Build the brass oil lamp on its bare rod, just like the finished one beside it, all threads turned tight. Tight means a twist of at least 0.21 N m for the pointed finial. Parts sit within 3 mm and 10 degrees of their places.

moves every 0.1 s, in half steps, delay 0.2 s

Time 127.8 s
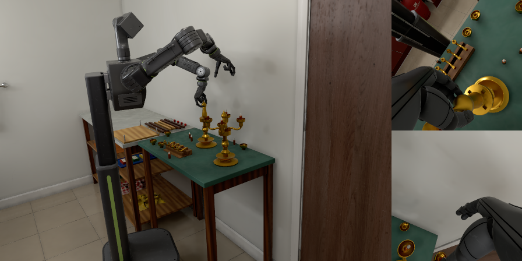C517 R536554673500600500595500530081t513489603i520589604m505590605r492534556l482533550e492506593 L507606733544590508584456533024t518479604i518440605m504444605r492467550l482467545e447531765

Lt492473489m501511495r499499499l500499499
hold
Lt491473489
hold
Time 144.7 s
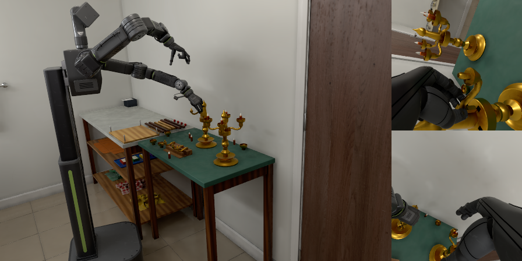C517 R476537698500600500595500530081t513489603i520589604m505590605r492534556l482533550e432488617 L500616728538589526452495588007t511472604i520453605m505452605r491464547l482465543e406549757

L496502499500494500500t501486495
L500506500498490501500
L500506500
L498506499
L496508499500498500500
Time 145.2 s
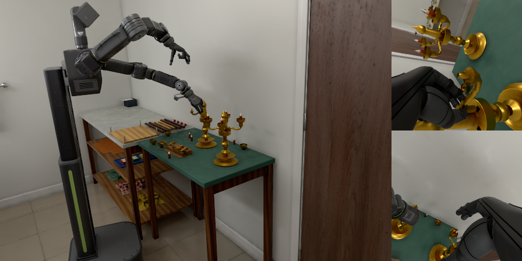C517 R476537698500600500595500530081t513489603i520589604m505590605r492534556l482533550e432488617 L500617728537589527449495586007t512472604i520453605m505452605r491464547l482465543e406550756

L494510500
L494508500
hold
hold
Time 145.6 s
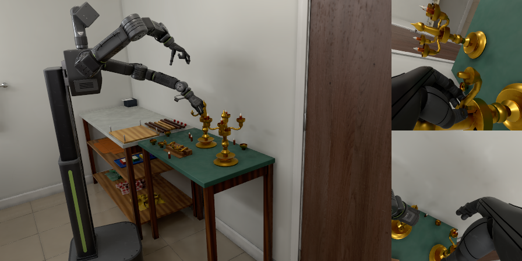C517 R476537698500600500595500530081t513489603i520589604m505590605r492534556l482533550e432488617 L501619728536589527448495585007t512471604i520453605m505452605r491464547l482465543e407551754

hold
hold
hold
L492496500
hold
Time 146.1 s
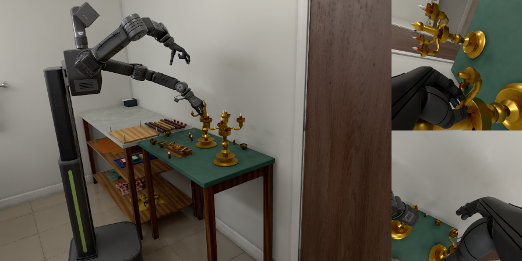C517 R476537698500600500595500530081t513489603i520589604m505590605r492534556l482533550e432488617 L501619728537589527448495585007t512471604i520453605m505452605r491464547l482465543e407552754

L492494500
hold
hold
L494496500
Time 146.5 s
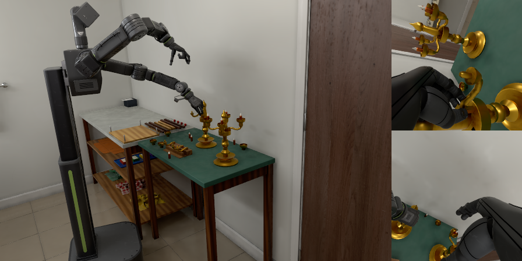C517 R476537698500600500595500530081t513489603i520589604m505590605r492534556l482533550e432488617 L500619728537589527448495585007t512471604i520453605m505452605r491464547l482465543e406551754

hold
L494498500
L494508500
L494518500
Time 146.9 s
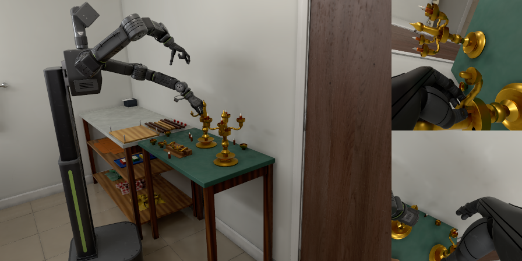C517 R476537698500600500595500530081t513489603i520589604m505590605r492534556l482533550e432488617 L500619728537589527448495585007t512471604i520453605m505452605r491464547l482465543e406551755

L496524499
L496522501499500502500
hold
hold
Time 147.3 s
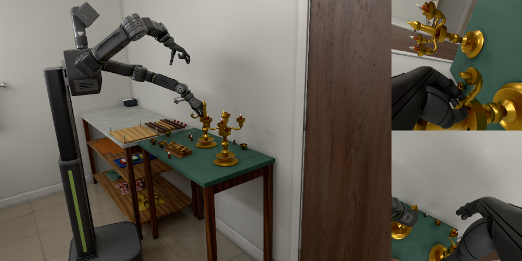C517 R476537698500600500595500530081t513489603i520589604m505590605r492534556l482533550e432488617 L500622728537589527448495585007t512471604i520453605m505452605r491464547l482465543e406553753

L494498498
hold
hold
hold
Lt501493498i500503499m500504499
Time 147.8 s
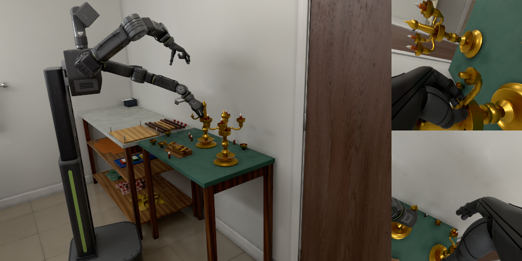C517 R476537698500600500595500530081t513489603i520589604m505590605r492534556l482533550e432488617 L501623728536589527448495585007t512472604i520453605m505452605r491464547l482465543e406555750

L492496498t500501500i500500501m500501500
L490492497i500499500m500499500
L488484497t500501500i500498500m500498500
L481466493t500501499i500497499m500497499e502466538
L472446490t500502500i500497500m500497500
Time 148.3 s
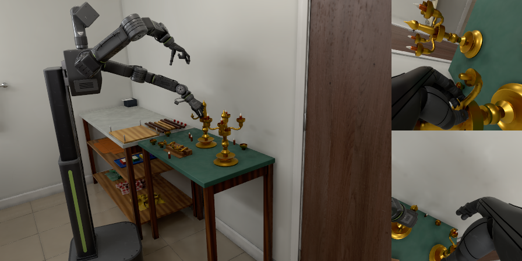C517 R476537697500600500595500530081t513489603i520589604m505590605r492534556l482533550e432488617 L500623728536589527448495585010t511474604i520452606m505451605r491464547l482465543e406555751

L452432501499494504500t500508500i500490500m500491500r500500502l500501502
L435426519498488508500t501513500i500485500m500486500r500501503l501502503
L417426539495482511500t501517500i500482500m500483500r500501506l501502505
L406428557494478515500t501518500i500482500m500482500r500501505l500500503
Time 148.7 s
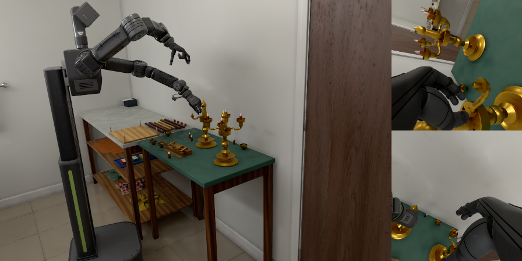C517 R476537697500600500595500530081t513489603i520589604m505590605r492534556l482533550e432488617 L496615727535589528447495584021t512478604i520445605m505444605r491464548l482466544e406546759

L398438572491474518500t500516500i500484500m500484500l500500502e448426598
L397450582488470520500l500500501
L399474589485466519500t500505500r500500502l500500501
L405498596482464520500l500500501
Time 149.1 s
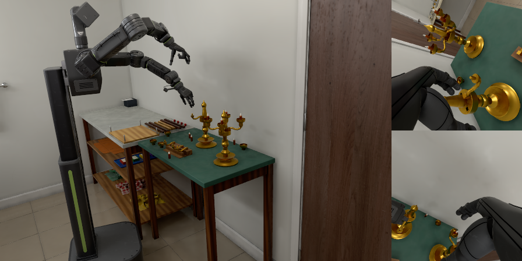C517 R476537698500600500595500530081t513489603i520589604m505590605r492534556l482533550e432488617 L481604737525593528437493577063t512499604i520423606m505423605r491466553l482467548e400532777

L415526599481464518500l501500501
L425548600479464517500e430518560
L432570596478466513500l501500501
L440582591478470511500
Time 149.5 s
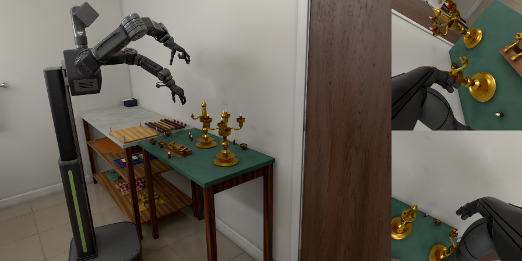C517 R476537698500600500595500530081t513489603i520589604m505590605r492534556l482533550e432488617 L466604752510597522424494564069t512502604i520420606m505420605r491466555l482467549e387528791

L445592589481472509500
L450598586481476507500
L453602582484476504500
L453604581484478504500
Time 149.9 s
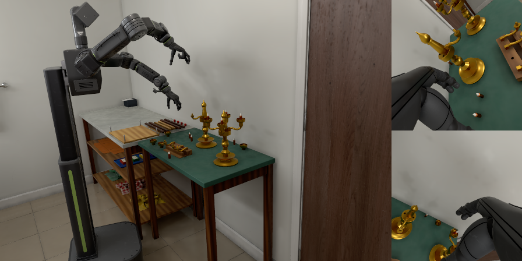C517 R476537698500600500595500530081t513489603i520589604m505590605r492534556l482533550e432488617 L456618767501599510414496551069t512502604i520420606m505420605r491466555l482467550e377534798

L454604577485480502500
L452604576485482502500
L451602574487482501500
L451598574489484501500
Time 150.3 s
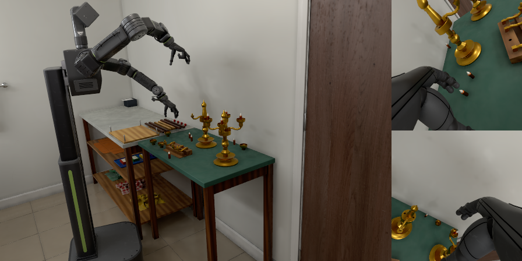C517 R476537698500600500595500530081t513489603i520589604m505590605r492534556l482533550e432488617 L448636780498600500408498540069t512502604i520420606m505420605r491466555l482467550e370545800

L456586563491486502500
L462570550492490500500
L476544529
hold
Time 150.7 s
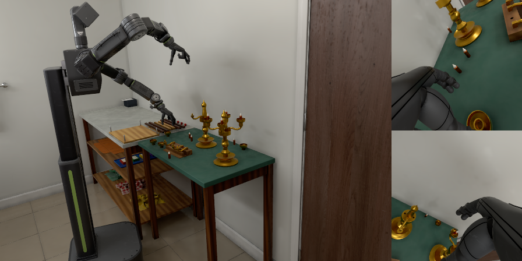C517 R476537698500600500595500530081t513489603i520589604m505590605r492534556l482533550e432488617 L441651792497600493405499532069t512502604i520420606m505420605r491466555l482467550e363560798

hold
hold
hold
hold
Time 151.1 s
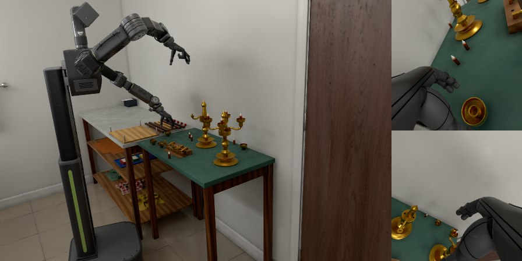C517 R476537698500600500595500530081t513489603i520589604m505590605r492534556l482533550e432488617 L439656795498600491405500530069t512502604i520420606m505420605r491466555l482467550e362566795

hold
hold
L501498496
hold
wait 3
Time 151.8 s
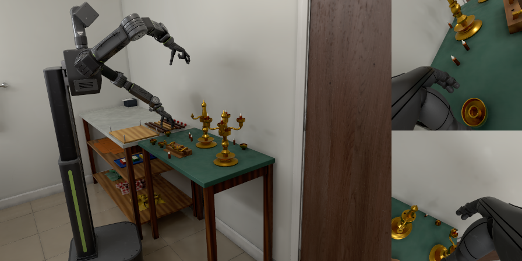C517 R476537698500600500595500530081t513489603i520589604m505590605r492534556l482533550e432488617 L439656794498600492405500530069t512502604i520420606m505420605r491466555l482467550e362566795

L499514498t500495500i500504500m500505500
L501532496t500494500
L500546494i500504500m500505500
L500550494t500494500i500504500m500505500
L498542493t500495500i500504500m500505500
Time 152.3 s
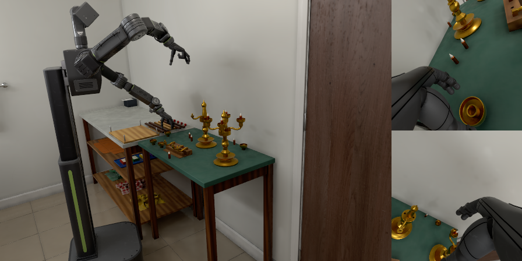C517 R476537698500600500595500530081t513489603i520589604m505590605r492534556l482533550e432488617 L440659794498600491405500530061t513497604i520424605m505424605r491466555l482467550e363568793

L495532495t500495500i500504500m500505500
L497518495t500495500i500504500m500505500
Lt500495500i500504500m500505500
Lt500495500i500505500m500505500
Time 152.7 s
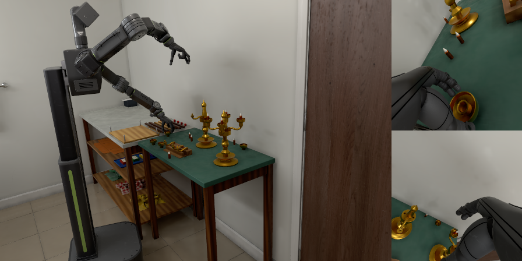C517 R476537698500600500595500530081t513489603i520589604m505590605r492534556l482533550e432488617 L440666794498600491405500530050t513492604i520428605m505430605r491466555l482467550e366574787

Lt500501500i500505500m500499500
Li500505500m500499500
Lt500495500i500501500m500503500
Lt501487499i500503499m500506499r500500498l500500498
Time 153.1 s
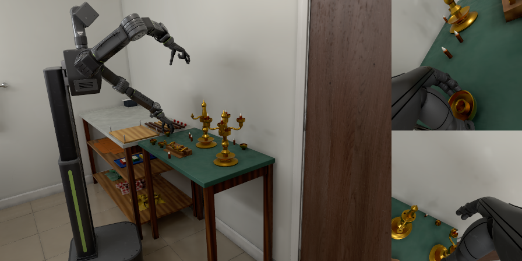C517 R476537698500600500595500530081t513489603i520589604m505590605r492534556l482533550e432488617 L440667793498600492405500530046t512491604i520433606m505432605r491466555l482467550e367575786

Lt501481497i499505499m500508498
Lt501484497i499506499r500500498
Lt501484497i499508499m500508498r500500498l501500498
L499494498t501485498i499509499m500509498r500500498
L499492498r500500498l501500498
L498478499
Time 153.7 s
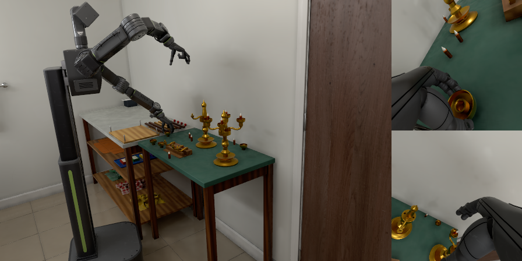C517 R476537698500600500595500530081t513489603i520589604m505590605r492534556l482533550e432488617 L440667793498600492405500530043t513488604i520432605m505433605r491466553l482467548e367575786

L499460498r500500498l500500498e490466537
L502444492
L505436481499500502500
L517436459501500502500m500507499r500499498l500499499
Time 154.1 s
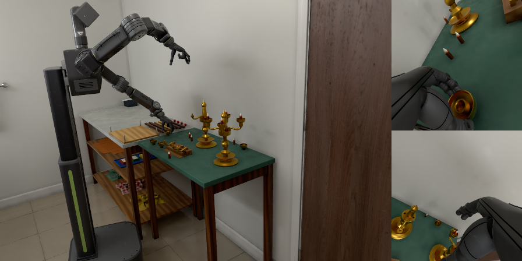C517 R476537698500600500595500530081t513489603i520589604m505590605r492534556l482533550e432488617 L440664794498600492405500530042t513488604i520433605m505434605r492466551l483467546e365573788

L533438432501500502500
L546436413501500502500
R499500496 L555432403501502502500e571424499
L557424404501502502500i499508499r500499499l500499499
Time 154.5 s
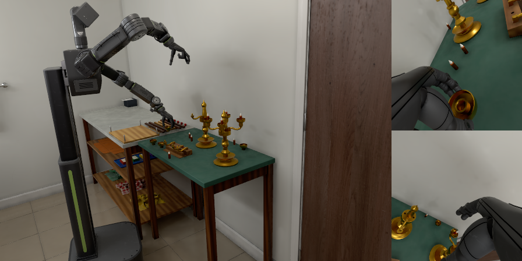C517 R476537698500600500595500530081t513489603i520589604m505590605r492534556l482533550e432488617 L443654788497600493405499530042t513488604i520433605m505434605r492465549l482466544e365563795

L554418407
L551412412502502501500e570414480
L550408416e551434481
L549404418501500498500e528458487
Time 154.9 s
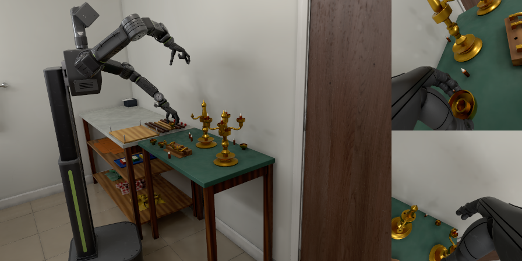C517 R476537698500600500595500530081t513489603i520589604m505590605r492534556l482533550e432488617 L452643773496600494405498531042t513488604i520433605m505434605r492464548l482465543e378550795

L551402421501500496500e522468487
L551402421502500494500e530468481
L553404419502500494500
L556410418502500494500
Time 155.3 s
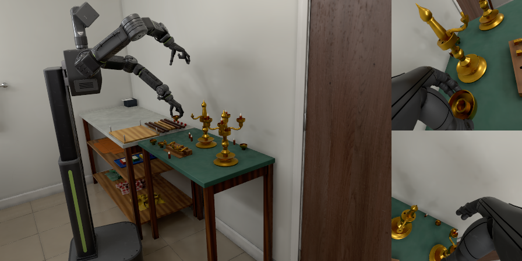C517 R476537698500600500595500530081t513489603i520589604m505590605r492534556l482533550e432488617 L461628760496600494405498532042t513488604i520433605m505434605r492464548l482465543e384540792

L559416412
L563424407499500496500
L564436401499500496500e560480431
L565452398499498496500e561488421
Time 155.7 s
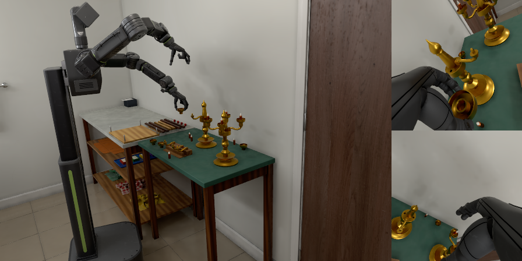C517 R476537698500600500595500530081t513489603i520589604m505590605r492534556l482533550e432488617 L471613747499600496405501532042t513488604i520433605m505434605r492464548l482465543e391534788

L563468397e562500411
L554488409501496498500e555512411
L539510432
L522522458
